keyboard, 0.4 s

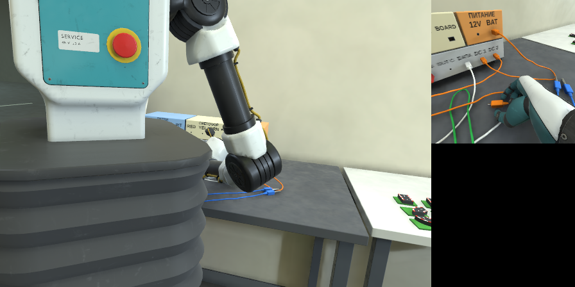R 55 381 1088, -25 79 56, 91 0 41, 15, tips 16 25 124, 15 68 125, 6 43 74, -9 41 66, -21 39 60. Base. Camera 395, 1 23 97, 100 -6 0

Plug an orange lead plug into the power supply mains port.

> x11 thumb 0 5 0 index 0 -7 0
